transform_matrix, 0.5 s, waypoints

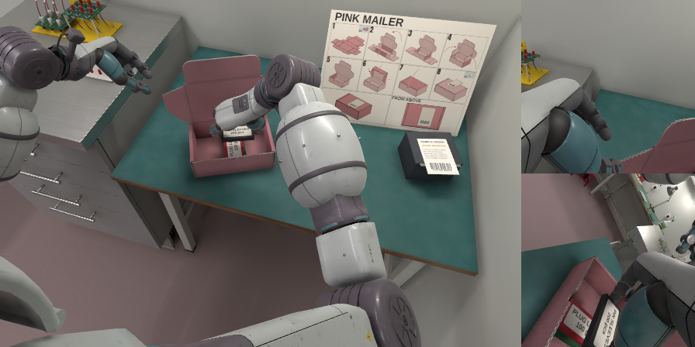R 652 -189 110, 38 13 -91, -31 95 0, 53, tips 21 7 153, 21 107 154, 9 55 79. L 661 33 227, 23 -58 -78, -93 -37 0, 17, tips 22 -32 153, 23 -84 155, 9 -54 93. Base. Camera 103 -372 740, 56 12 -82, 21 -98 0
right matrix: -0.869 -0.314 0.383 0.652 -0.287 0.949 0.126 -0.189 -0.403 0.000 -0.915 0.110; gripper: 0.053; thumb: 0.021 0.007 0.153; index: 0.021 0.107 0.154; middle: 0.009 0.055 0.079
left matrix: 0.288 -0.930 0.230 0.661 -0.725 -0.369 -0.582 0.033 0.626 0.001 -0.780 0.227; gripper: 0.017; thumb: 0.022 -0.032 0.153; index: 0.023 -0.084 0.155; middle: 0.009 -0.054 0.093
base: 0.000 0.000 0.000

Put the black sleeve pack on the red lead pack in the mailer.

right matrix: -0.854 -0.358 0.378 0.657 -0.327 0.934 0.145 -0.171 -0.405 0.000 -0.914 0.108; gripper: 0.038; thumb: 0.022 0.017 0.153; index: 0.022 0.098 0.155
left matrix: 0.288 -0.930 0.229 0.661 -0.724 -0.368 -0.584 0.033 0.627 0.002 -0.779 0.227; gripper: 0.016; thumb: 0.021 -0.032 0.153
